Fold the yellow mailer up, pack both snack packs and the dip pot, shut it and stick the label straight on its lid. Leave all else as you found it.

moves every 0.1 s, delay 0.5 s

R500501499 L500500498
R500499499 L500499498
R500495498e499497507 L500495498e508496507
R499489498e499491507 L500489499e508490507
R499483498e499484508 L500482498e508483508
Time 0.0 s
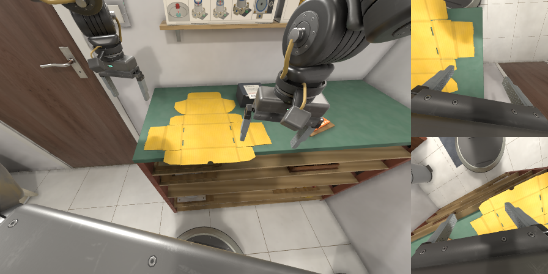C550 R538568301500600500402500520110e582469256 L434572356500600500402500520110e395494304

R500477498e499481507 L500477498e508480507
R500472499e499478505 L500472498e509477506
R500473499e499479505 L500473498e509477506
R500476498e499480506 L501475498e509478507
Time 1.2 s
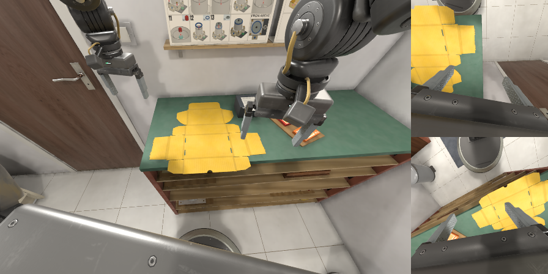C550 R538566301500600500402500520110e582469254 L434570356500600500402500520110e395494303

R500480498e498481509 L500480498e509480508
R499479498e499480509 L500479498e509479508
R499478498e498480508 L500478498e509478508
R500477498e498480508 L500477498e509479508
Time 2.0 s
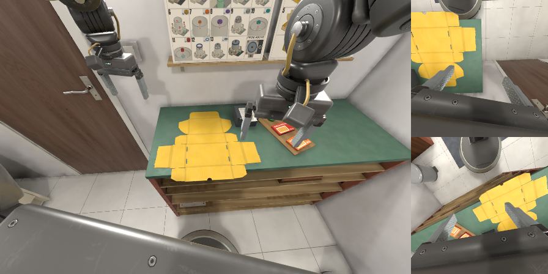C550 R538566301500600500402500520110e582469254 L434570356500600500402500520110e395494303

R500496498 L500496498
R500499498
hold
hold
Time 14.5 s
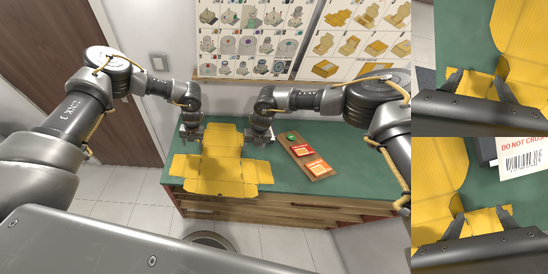C550 R561644346507600500599493490070e594544306 L481644354494600501599506490070e434543337

R507517444499501497500 L484516446500500503500
R505523449499500497500e502520501 L485523451500500503500
R503518467 L491518468
L496509487
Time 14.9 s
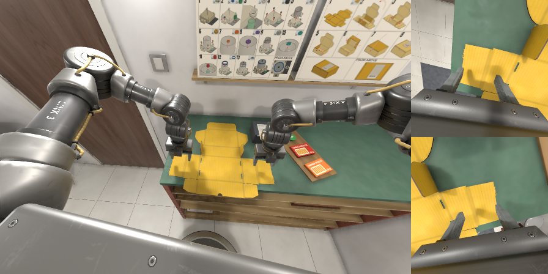C550 R569645325510599500599490490070e607542301 L470645335491600502599510490070e425543337

hold
R499501499
L500500498
hold
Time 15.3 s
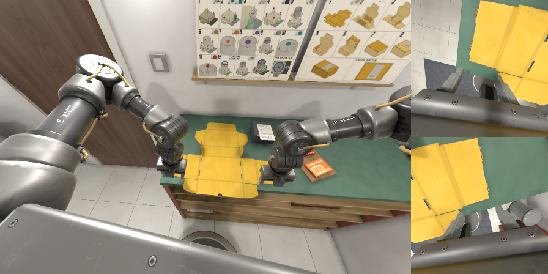C550 R571650304513599499599487490070e611547299 L463650314487599502599513491070e428549338

hold
hold
R500501499
hold
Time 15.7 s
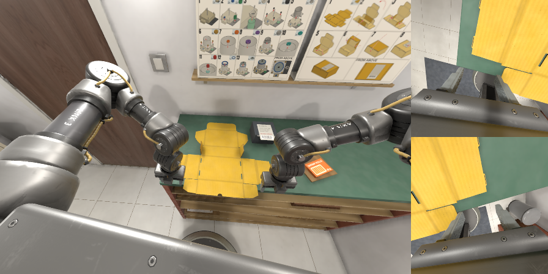C550 R572652301514599499599486490070e611549299 L462653311486599502599514490070e430552337

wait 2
R497507498 L502508498
R495513498 L503514498499500500500
R494512498 L504513498
R494506499 L505506499
R494502499 L506502498
R494499499500500499500 L506500497501500501500
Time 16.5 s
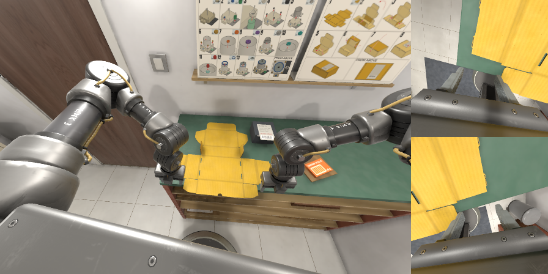C550 R572653301514599499599486490070e611549299 L462653311486599502599514490070e430551338

R495495499500500495500 L505495497501500505500
R495489499499500491500 L505489498501500509500
R495485499499500488500 L505485498501500512500e541477499
R493484499499501488500e457482515 L506484498501500512500e546473495
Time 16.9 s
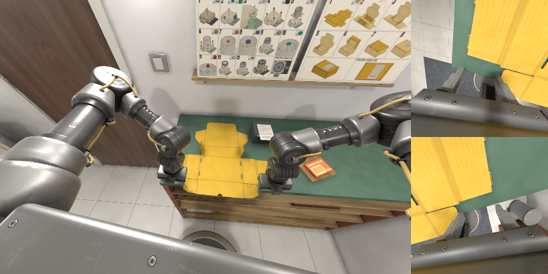C550 R570656301514599499599486490069e609552300 L464656311486599501599514490070e431555337

R492485499499500488500e452477513 L507485498501500512500e543477494
R491485499499500488500e449476511 L508485497501500512500e541480491
R490486500499500488500e450479508 L509486497501500511500e542479488
R491486500499500489500e459485505 L509487498501500510500
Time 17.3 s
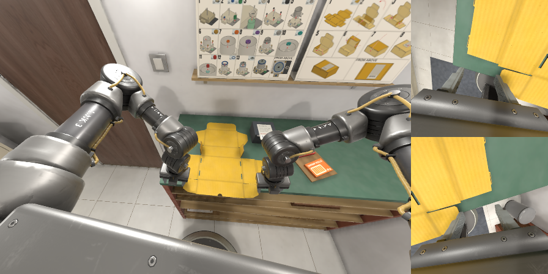C550 R569654301523597498597477490069e602551303 L464654311478597502597523490069e438553338

R497488499500500494500e481488501 L502488499501500506500
R504491498 L495490499
R507494498 L493494499
L496497499500500500500
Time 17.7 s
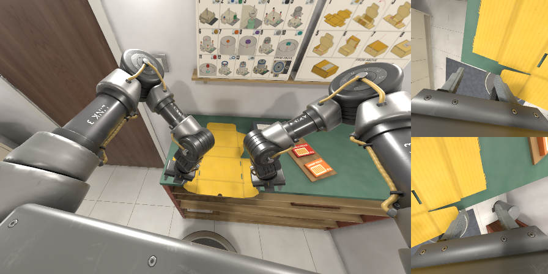C550 R567647301540592496591460491068e584543309 L466648311460592503591540491068e457544335

R501500498500500500500
hold
hold
R502509498501500508500 L496510498500500492500
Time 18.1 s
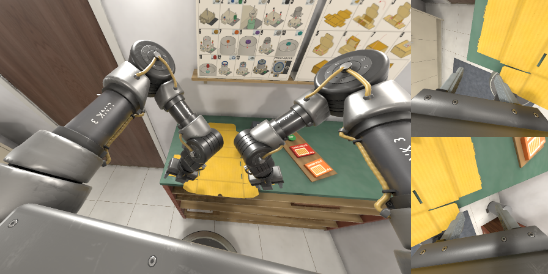C550 R568643301547588496588453491070e573538310 L466643311453588504588547491070e465539332

R505518497501500516500 L493519498499500484500
R507524496502500521500 L492524498499499479500
R505525497502500521500e577528479 L494524498499499478500e427525512
R503525498502500522500e578537472 L497525498499500478500e420533507
R500523498502500520500e572540467 L499524497499500480500e425535501
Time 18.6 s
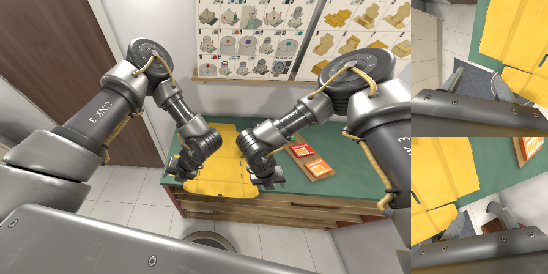C550 R568643301547588496588453491070e574537310 L465643311453588504588547491070e464538332

R496516499502500514500e545529477 L503516497499500487500
R492506499 L507506497500500494500
R491495500 L509494498
R492487499 L508487498
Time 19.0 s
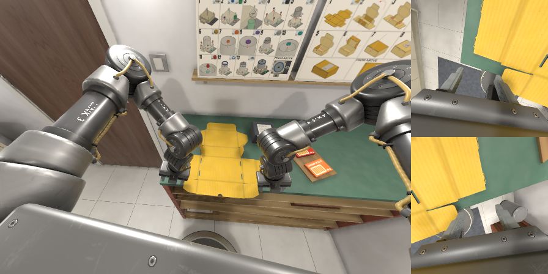C550 R570650300525597498596475491070e597542305 L463651311476597502597524491070e444544337

R490482499 L510482498
R487482499 L511482497
R486483499 L514483497
R484484500 L516485497
